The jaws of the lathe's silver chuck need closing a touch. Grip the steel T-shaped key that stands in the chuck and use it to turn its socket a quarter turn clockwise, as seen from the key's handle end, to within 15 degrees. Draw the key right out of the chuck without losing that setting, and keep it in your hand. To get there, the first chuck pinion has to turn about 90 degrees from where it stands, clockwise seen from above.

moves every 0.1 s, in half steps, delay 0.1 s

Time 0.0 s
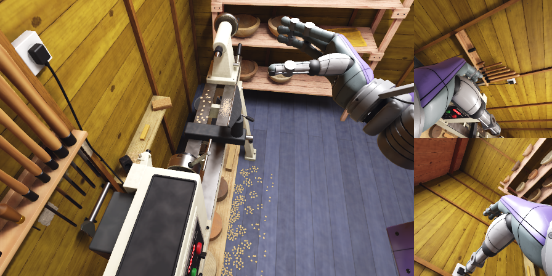C552 R528559339405490530531495595096t515488623i521606624m504606625r487607622e626586337 L495585220496491599594465501096t515512623i521394624m504394625r487393622e520652147

hold
R498506499502498497500t500506501i500494501m500494500r500494500
R496516500508494491500t500511501i500489501m500488500r500488500
R492530502514486480500t500511501i500488501m500488500r500488500
R487542502520480470500t500512500i500488500m500488500r500488500
R484550500525478466500t500503500i500499500m500499500r500494500
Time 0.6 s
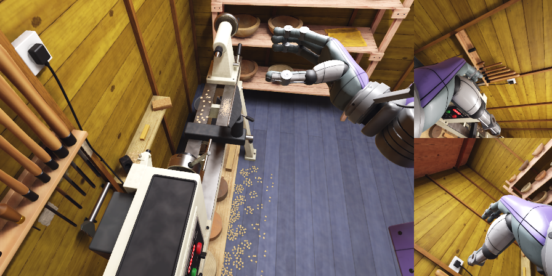C552 R527563339403496525525488596083t515498624i521595626m504596625r488596622e627590339 L495585220496491599594465500096t515512623i521394624m504394625r487393622e520652147

R480552498528476465500t500511500i500495500m500497500r500494500
R478552498528476465500t500503500i500498500m500497500r500498500e523544509
R479552499525476466500t500504500m500495500r500497500
R479552499526476464500i500497500m500495500r500498500
R478552501526476464500t500511500i500494500m500498500
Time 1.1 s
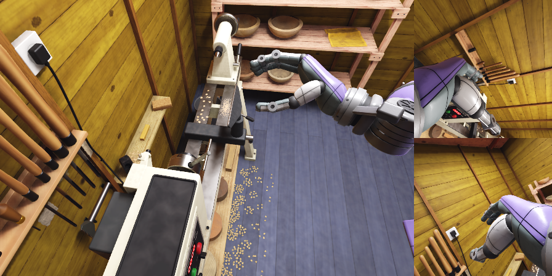C552 R521579338404527504492459591066t515507624i521588626m504588625r488587622e632604343 L495585220496491599594465500096t515512623i521394624m504394625r487393622e520652147

R477552500527476463500t501524497i500488499m500495499
R477552500526476464500t500503500i500498500m500498500
R475550499526476464500t500491500i500504500m500499500
R474550501526476464500m500501500
R472550500526476464500m500501500
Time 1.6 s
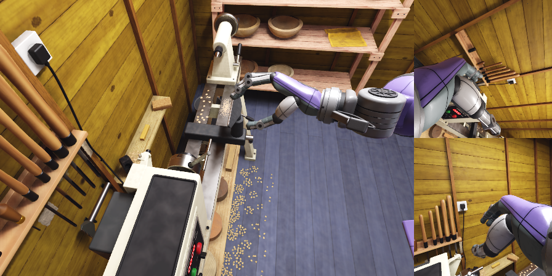C552 R515594337418557494457447573056t515513624i521584626m504585625r488586622e637600340 L495585220496491599594465501096t515512623i521394624m504394625r487393622e520652147

R471552499526476464500
R471552499528476465500
R472550500528476465500
R469552500528476465500
R468552499526476464500
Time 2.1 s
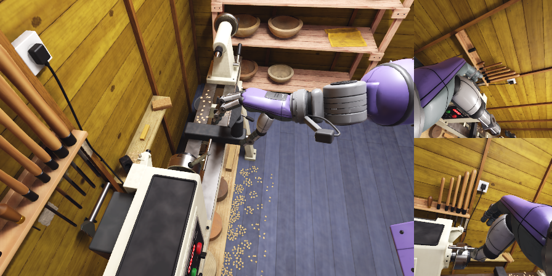C552 R508609337443582496426451546062t515509624i521585625m504585625r488586622e630589337 L495585220496491599594465501096t515512623i521394624m504394625r487393622e520652147

R471548499524478468500
R475542499522480471500
R481530500518486478500
R488522500511490486500
R493512500507494492500
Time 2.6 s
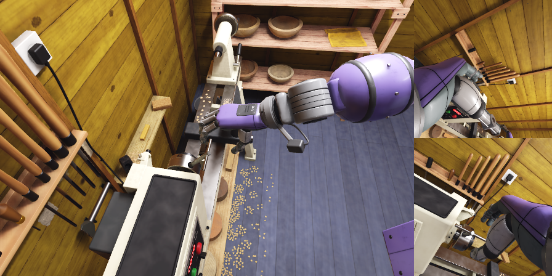C552 R502621337467594506409466524062t515509624i521585625m504585625r488586622e616582337 L495585220496491599594465501096t515512623i521394624m504394625r487393622e520652147

R497504501
hold
hold
R500500500t500501500
R495502497t500506500i500495500m500495500r500495500
R491506495501498498500
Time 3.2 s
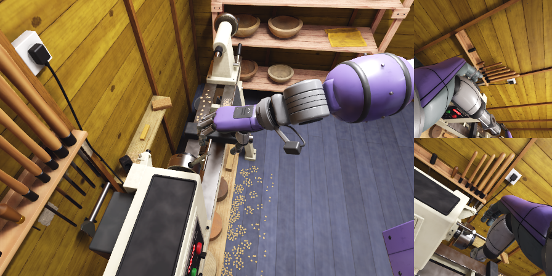C552 R502622337469595507408468522061t515509624i521585625m504585625r488586622e614582337 L495585220496491599594465501096t515512623i521394624m504394625r487393622e520652147

R487508495t500505500i500495500m500495500r500495500
R484512495501498498500t500504500i500495500m500495500r500495500
R483514497501498498500t500504500i500495500m500495500r500495500
R487514499i500495500m500495500r500495500
R488514500t500504500i500495500m500495500r500495500
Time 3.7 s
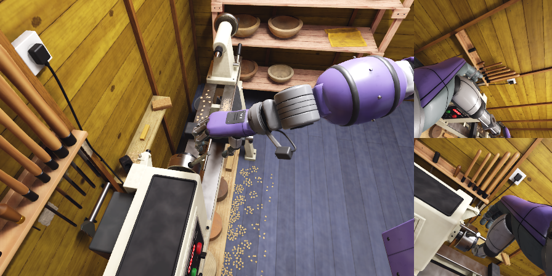C552 R498625336470595507407469520045t515517624i521577625m504577625r488578622e610581337 L495585220496491599594465501096t515512623i521394624m504394625r487393622e520652147

R490512501t500504500i500495500m500495500r500495500
R490512501i500495500m500495500r500495500
R492510502t500504500i500495500m500495500r500495500
R493510503t500504500i500495500m500495500r500495500
R495508501t500504500i500495500m500495500r500495500
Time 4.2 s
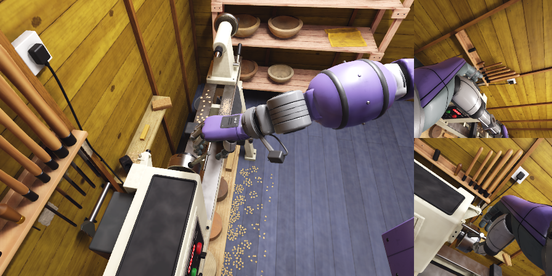C552 R495628336470595507407469520032t515522624i521569626m504569625r488570622e607580338 L495585220496491599594465501096t515512623i521394624m504394625r487393622e520652147

R496506500t500504500i500494500m500495500r500495500
R496504500t499504500i500494500m500495500r500495500
R497504501t499504500i500494500m500495500r500495500
R497504501t500505500i500494500m500495500r500495500
Rt500505500i500494500m500495500r500495500
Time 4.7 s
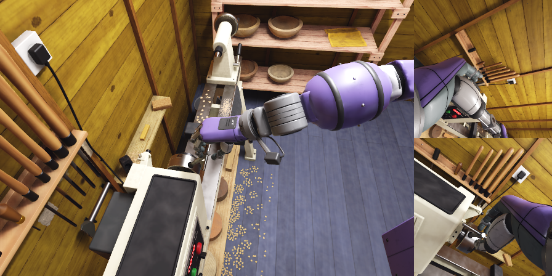C552 R494630337470595507407469520018t515528624i521561626m504561625r488562622e605581338 L495585220496491599594465501096t515512623i521394624m504394625r487393622e520652147

Rt500505500i500494500m500495500r500495500
Rt500505500i500494500m500495500r500495500
Rt500505500i500494500m500495500r500494500
Rt500501500i500499499m500495500r500494500
Rt500507498i500494498m500499499r500493500
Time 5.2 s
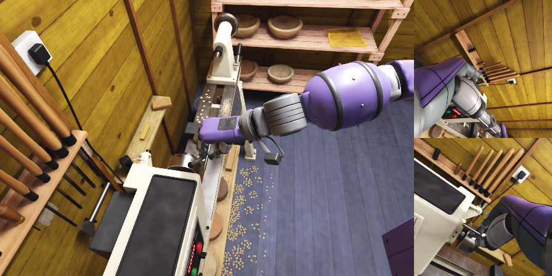C552 R494630337470595507407469520007t515533625i521554627m504554626r488554622e605581338 L495585220496491599594465501096t515512623i521394624m504394625r487393622e520652147

Rt502518493i499489495m500497497r500497499
Rt503528488i498483493m500494496r501495498
R502500501498502499500t503529487i498483492m500493496r501493497
R502500501493510500500t503527488r501493497
R501500503485520502500i501482492m501492496
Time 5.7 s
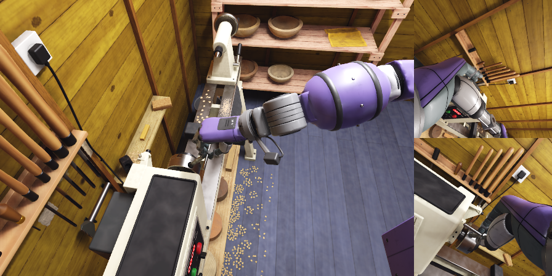C552 R494630337470595507407469521003t515535624i519553626m503554625r487553623e605581338 L495585220496491599594465501096t515512623i521394624m504394625r487393622e520652147

R502500504474534505500r501493497
R502500504465546507500t502526489
R502498504460554509500
R503498502459554510500i495485493m501494497r502493497
R503498502459554510500
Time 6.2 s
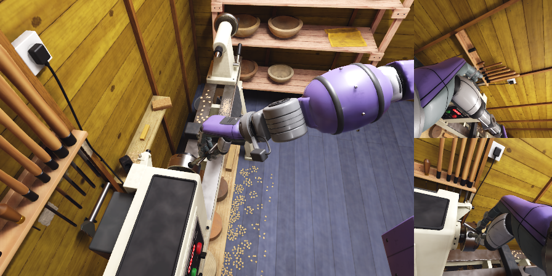C552 R494630337464593492424476561002t516535624i525551625m503553624r486552623e604578336 L495585220496491599594465501096t515512623i521394624m504394625r487393622e520652147

R503498502460554509500
R503500502460554509500
R503500502459554510500t500520493i495488495m501496499r501494497
R505500503459554510500t500519493
R503500502460554509500i496488495e485486486
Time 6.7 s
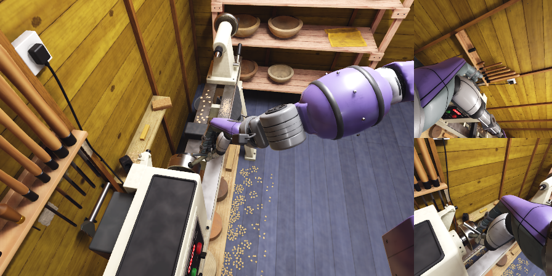C552 R494630337449584480465501594003t516535624i522552626m504553625r487552622e602576335 L495585220496491599594465501096t515512623i521394624m504394625r487393622e520652147

R503502502463548508500i499488495m500496498
R503502499470540508500
R503500499478530506500t499521492i499488495
R502500501486518503500t500524491i498486494m501495497
R502500501493508500500t500526489i498485493m501494497r501494497
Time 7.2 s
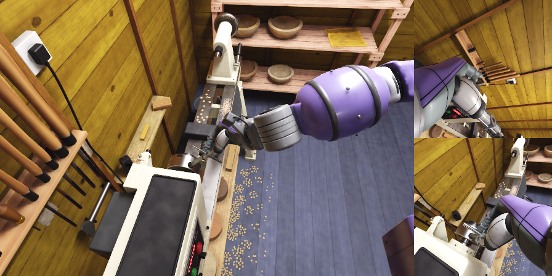C552 R494630338436574480500527596003t516535624i521552626m504553625r488552622e598574332 L495585220496491599594465501096t515512623i521394624m504394625r487393622e520652147

Rt500527489i499484493
hold
R501498498499500502500
Rt498520493i492488495m500497499r501495498
R500498500t498522491i492487494
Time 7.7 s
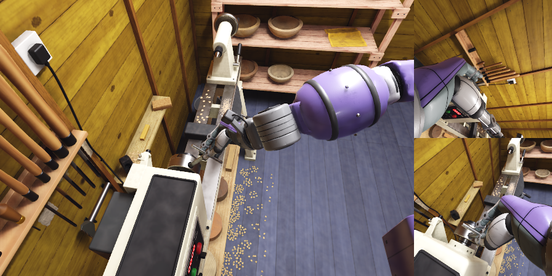C552 R495630338436574479503529596002t517534624i527550625m505552624r488552621e598574332 L495585220496491599594465501096t515512623i521394624m504394625r487393622e520652147

R500498500t498520493i494488495m500498499
R503494499i498488495
R508490498t498519493m501497498
R516480496t499522491i499486493m501495497r501494497
R522470494t499524490i499484493m501493497
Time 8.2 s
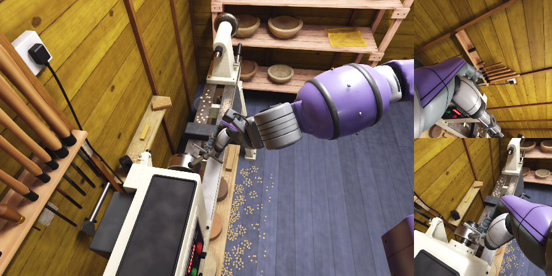C552 R495629338436574479502529596003t516535624i521553626m504554625r488553622e599574332 L495585221496491599594465501096t515512623i521394624m504394625r487393622e520652147

R525466494t499527488i498483492
R526464495t498519493i496488495m500496498r500495497
R528464496t498521492i495487494m500496498
R527466493t499524490i497486494m500495498r501494497
R522472494t499526488i498484493m501494497
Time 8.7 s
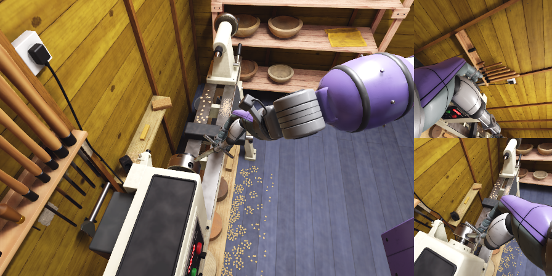C552 R502620336436574479502529596001t516536624i521552625m504552625r487552621e607573331 L495585220496491599594465500096t515512623i521394624m504394625r487393622e520652147

R514480497
R505490499i497484492
Ri494485493m500495498
R500498500
hold
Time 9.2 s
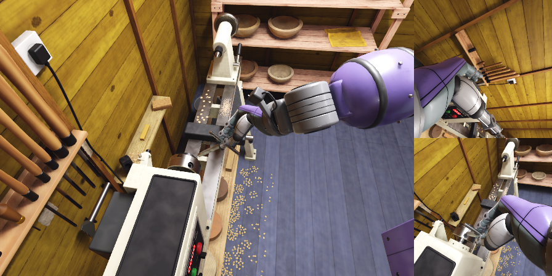C552 R505616335436574479502529596000t516535624i525549625m504552624r488552621e610573331 L495585220496491599594465501096t515512623i521394624m504394625r487393622e520652147

hold
hold
hold
hold
hold
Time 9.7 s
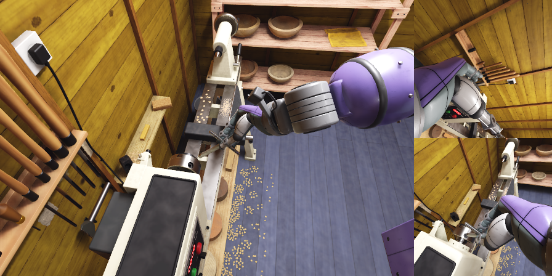C552 R505616335436574479502529596000t516535624i523550625m504552624r488552621e610573331 L495585220496491599594465501096t515512623i521394624m504394625r487393622e520652147

hold
hold
hold
hold
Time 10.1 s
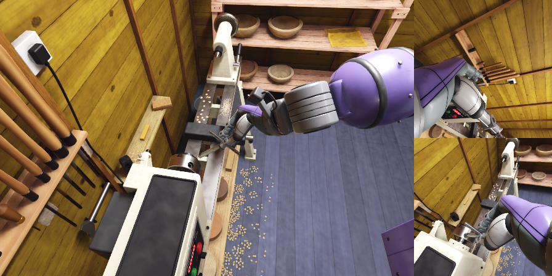C552 R505616335436574479502529596000t516535624i523550625m504552624r488552621e610573331 L495585220496491599594465501096t515512623i521394624m504394625r487393622e520652147

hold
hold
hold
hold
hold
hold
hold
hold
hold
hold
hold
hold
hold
Rt498527489i496484492r500494497
hold
hold
Ri498485492m501494497r501493496
hold
hold
hold
hold
hold
hold
hold
Rt497525489
hold
hold
hold
hold
hold
hold
hold
hold
Rt496525489
hold
hold
hold
hold
hold
hold
hold
hold
Rt495526488
hold
hold
hold
hold
hold
hold
hold
hold
hold
hold
hold
hold
hold
hold
hold
hold
Rt494525488i498484493m501493496
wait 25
Rt495527488i497485493
hold
hold
Ri500486494
Rt498526488i501487495m501490495
hold
hold
hold
Ri501485493m502489494
hold
hold
hold
hold
hold
hold
hold
hold
hold
hold
hold
hold
hold
hold
hold
hold
hold
hold
Ri501486494r502494497
hold
hold
Ri496485493m501491495r501494497
hold
hold
Rt498527488i494487493m501493496r500494497
hold
Rt499528488i495488494
Rt499526489i498487494m501491496
hold
hold
Rt499527488i495487493r501494497
hold
hold
Ri498489495
hold
hold
Ri497487494r501496498
hold
Rt500526488i498488494
Rt499524489i501486494m503490494
hold
Rt499525488i499486494r500497498
Rm501491495
hold
Rt499527488i494487493
done
